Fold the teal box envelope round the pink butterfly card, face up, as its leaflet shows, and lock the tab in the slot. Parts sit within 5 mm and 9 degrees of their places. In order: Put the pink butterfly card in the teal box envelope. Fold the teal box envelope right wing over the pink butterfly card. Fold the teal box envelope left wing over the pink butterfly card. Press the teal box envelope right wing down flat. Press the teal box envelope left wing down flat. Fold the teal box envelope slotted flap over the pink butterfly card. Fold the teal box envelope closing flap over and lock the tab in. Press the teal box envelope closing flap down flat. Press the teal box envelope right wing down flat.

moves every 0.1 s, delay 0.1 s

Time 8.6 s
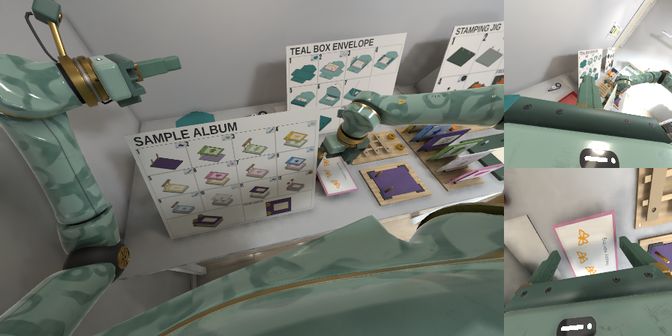C558 R563621332500600500598500520110e619536298 L464541337575514564565474429000e428591257

hold
hold
R501503500
R501506501
R500509501
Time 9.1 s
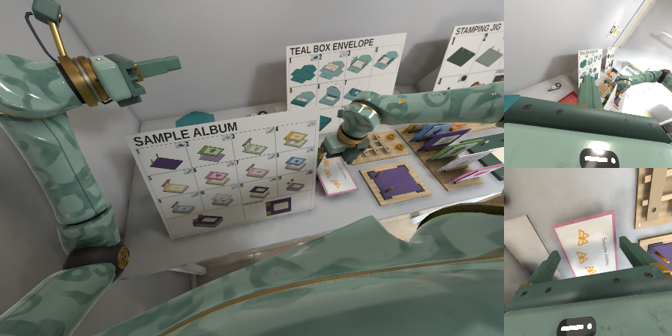C558 R563622332500600500598500520110e619535299 L464541337575514564565474429000e428591257

R500509500
hold
R500501500
hold
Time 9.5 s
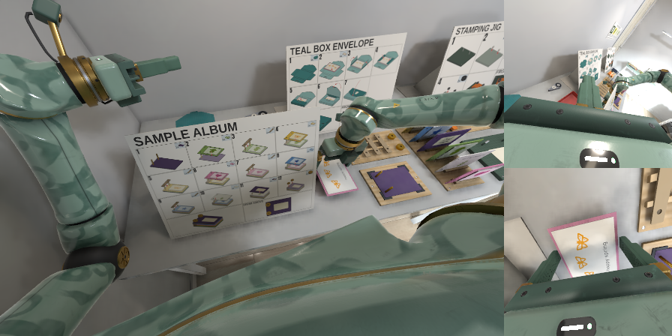C558 R563625333500600500598500520110e618536300 L464541337575514564565474429000e428591256

R500500500500500500489
hold
hold
hold
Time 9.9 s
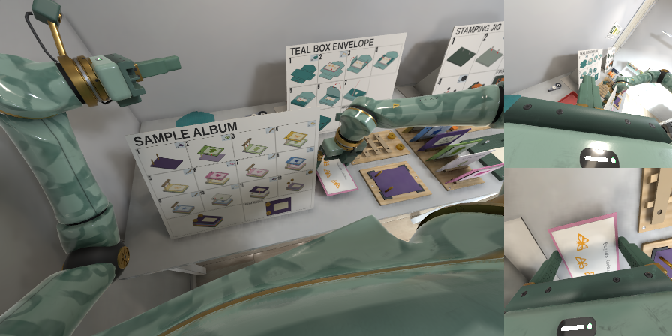C558 R563625333500600500598500520104e618536300 L464541337575514564565474429000e428591257

R500499499500500500494
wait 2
R500500500
hold
R500496500
R500489500
R499480503e502492498
R498471509
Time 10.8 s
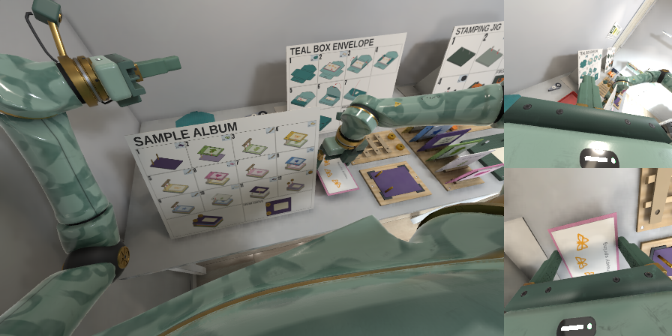C558 R563622333500600500598500520104e619534299 L464541337575514564565474429000e428591256

R497467514
R497466515500500499500
R497466516
R496467516
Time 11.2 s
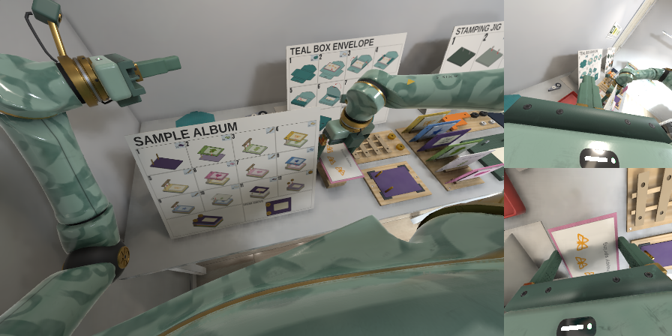C558 R562609338500600500598500520104e619531299 L464541337575514564565474429000e428591256

R497474512
R498486506
R500496501
hold
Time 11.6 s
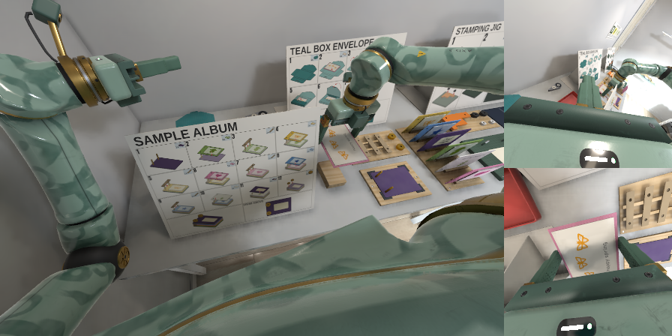C558 R561600342500600500598500520104e618529301 L464541337575514564565474429000e428591256

hold
hold
R500478503500506500500
R500456507500512500500
R499445509500515500500
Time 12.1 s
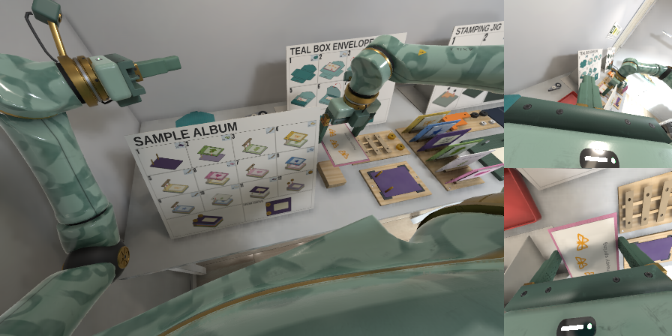C558 R561594343500600500599500515104e618528300 L464541337575514564565474429000e428591256

R499445509500516500500
R499445510500516499500
R499444510500515499500e492480506
R499444510500515500500e490476507
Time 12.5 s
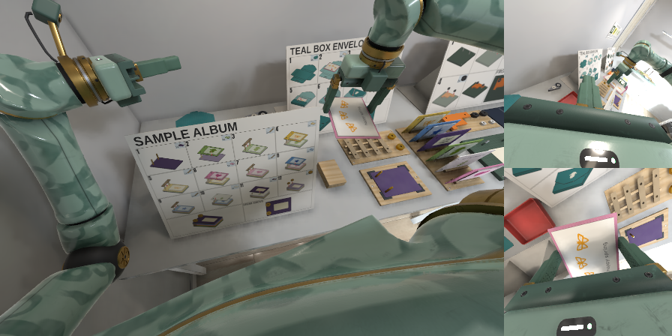C558 R561574347500600501600500495104e617524301 L464541337575514564565474429000e428591257

R499448508500514500500e490479507
R499467505499509500500e493488505
R499487502e496494503
R500498500
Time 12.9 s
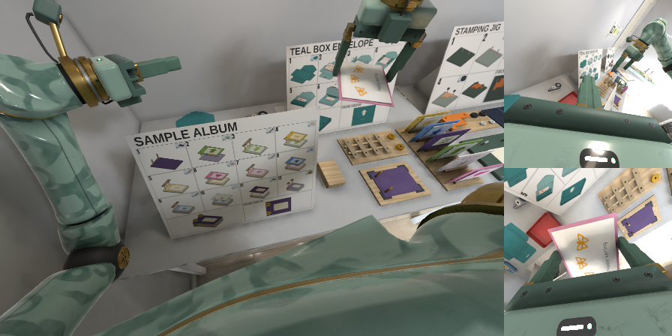C558 R561555350499600500597500477104e614516304 L464541337575514564565474429000e428591257

hold
hold
hold
hold
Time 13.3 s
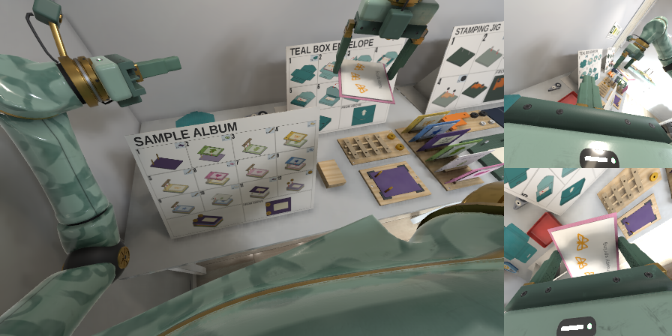C558 R560555350500600500597500477104e613516303 L464541337575514564565474429000e428591256

L502500499 B500500502
L504500499500501499500 B501499504
L505499500500502499500 B502498507
L506499501500502500500 B502498509
L508499500500502500500 B502498511
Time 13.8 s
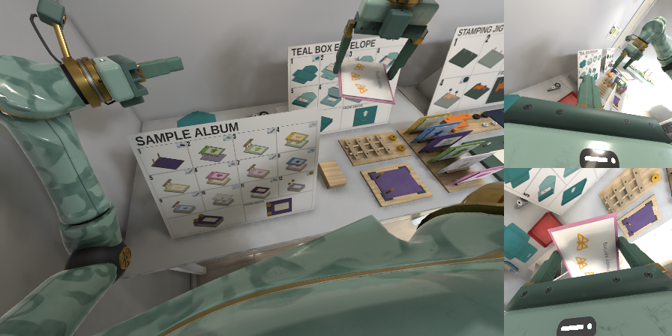C558 R560555350500600500597500477104e613516304 L465541337576514563564474428000e429591257

L510499498500503500500 B503497513
L512500498500503500500 B503497515
L513500500500503500500 B503496517
L513500499500504500500 B504496518
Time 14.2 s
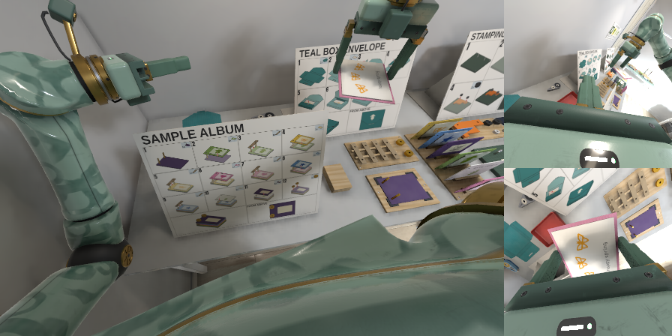C558 R560555350500600500597500477104e613516304 L469541337579514560562474426000e430590258

L514499498501505500500 B505496520
L516500499501504500500 B505496521
L516499499500504500500 B504495523
L517499497500505500500 B505495524
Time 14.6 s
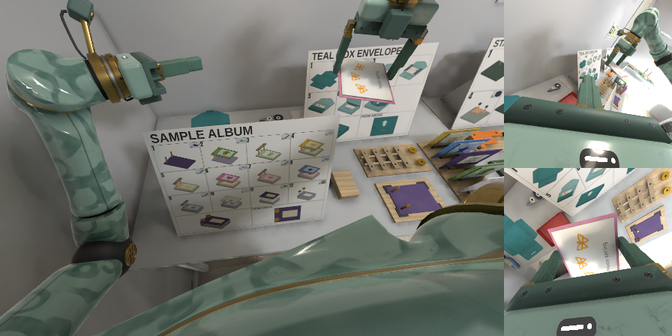C558 R560555350500600500597500477104e613516305 L476542337582513555557474422000e432589259

L518499496500505500500e509499505 B505495524
L518500497500505500500e510499504 B505495524
L518500497500505500500e508498504 B505494525
L518499496500505500500e507497503 B506494525
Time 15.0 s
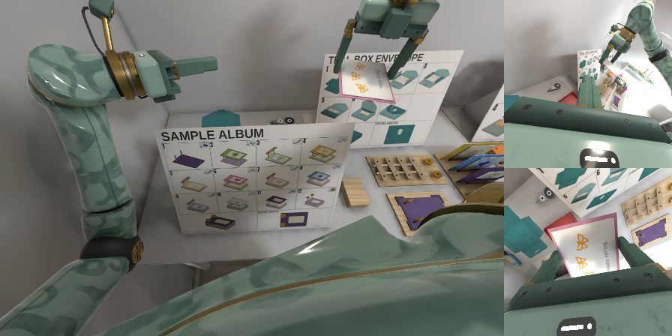C558 R561554350500600500597500477104e614516303 L482541336586514550552474418000e435589260

L518499496500505500500 B505495525
L517499496500505500500 B505495525
L516499495500505500500 B505495524
L516499495500505500500 B505495523
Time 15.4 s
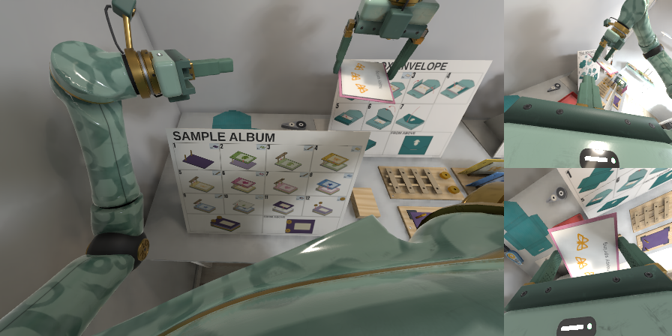C558 R560555350500600500597500477104e613516305 L491541334589514543545474414000e438588262

L516500496500504500500 B505495522
L515500495500504500500 B505495521
L513500495500504500500 B504496519
L512499495500504500500 B504497518
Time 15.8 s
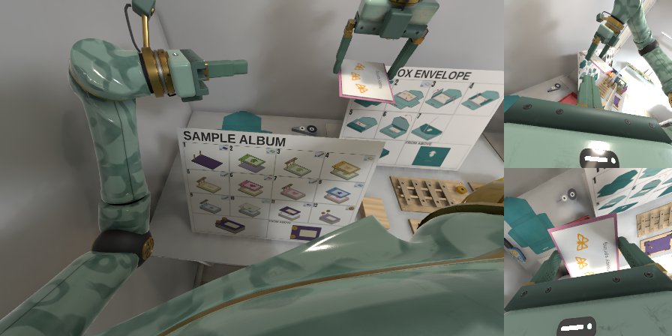C558 R560555350500600500597500477104e613516304 L497541333592514537539474412000e440587263

L511499495500503500500 B503497516
L509499496500503500500 B503497514
L509500497 B503497512
L507499497500502500500 B502498510
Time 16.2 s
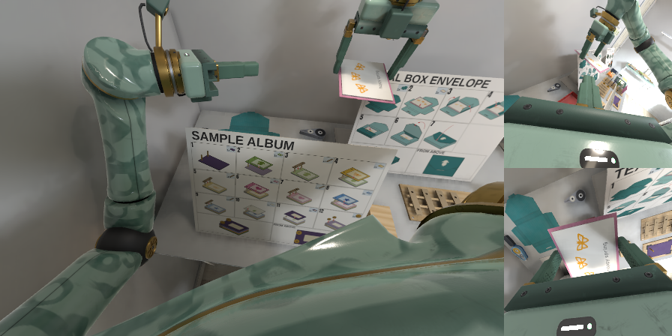C558 R560555350500600500597500477104e613516304 L501541331593514533535474410000e442586264

L505500497e506500500 B501498508
L503499497500501500500 B501499506
L503499498500501500500 B501499504
hold
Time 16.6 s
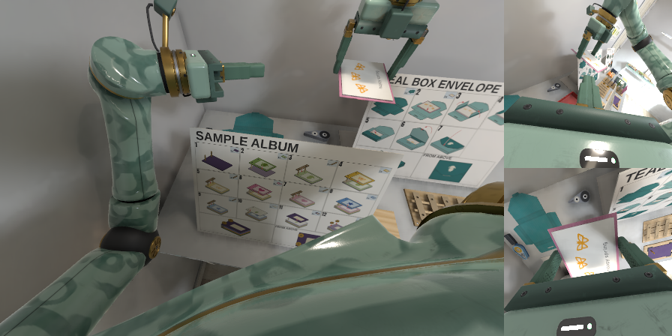C558 R560555350500600500597500477104e613516304 L503541331594514531534474410000e443586264

hold
hold
hold
hold
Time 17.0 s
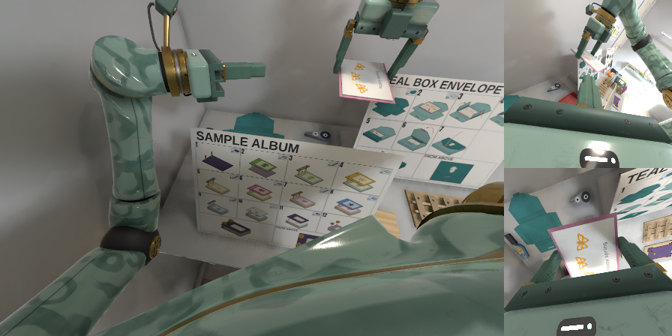C558 R560555350500600500597500477104e613516303 L504541330594514530533474409000e444586264

R489512502500508500500 L499513511498499505500e487494505
R478525504500516500500 L499527522496499510500e474487511
R472532506500520500500 L497533528494499513500e473483514
R473532507501520500500 L496533528494498513500
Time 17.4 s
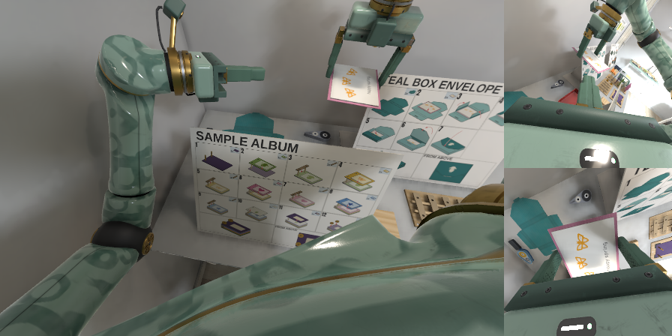C558 R556560351500600499594500467104e611517306 L504547335593521531536474410000e438584266

R474531506501520500500 L497533527494498513500
R473531505501520501500 L497533527494498513500
R472531506500521501500 L495532529495498513500
R499498500500499500500 L497500500500500500500
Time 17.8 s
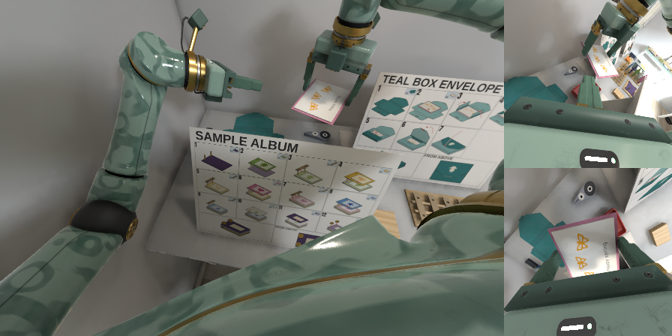C558 R543574354500600500579500438104e602522315 L502559346587540530542473413000e433577271

R510485497
hold
hold
hold
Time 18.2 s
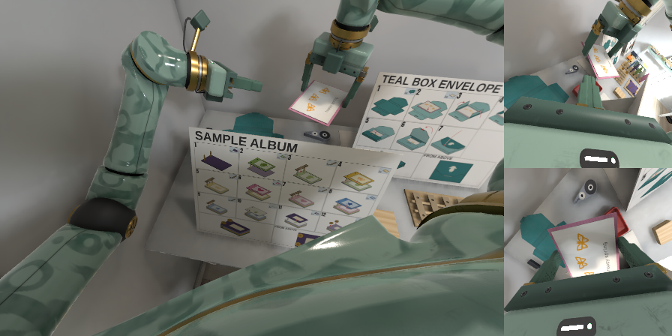C558 R545572354499600500581500442104e604521313 L503560346587540529542473413000e434577272

L497500500
hold
Le506502499
hold
hold
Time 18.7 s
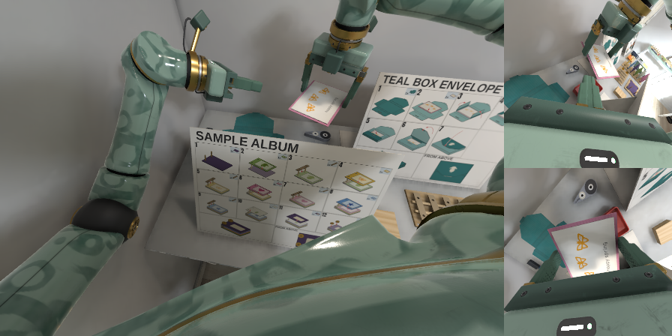C558 R545573353500600500581500442104e605521313 L503560346587540530542472414000e436577271

hold
hold
hold
hold
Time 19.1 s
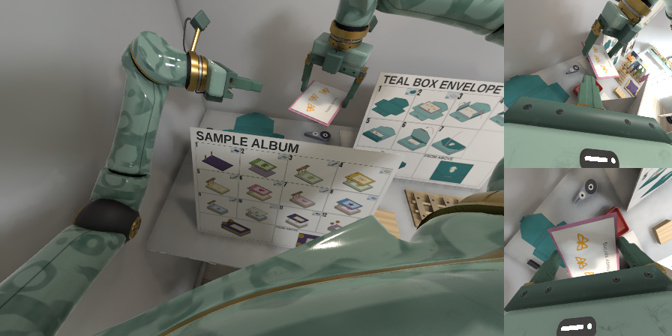C558 R545573354500600500581500442104e605521313 L503560346587540530542473414000e436577271

B500496502
B499486506
B498478510
B498476511
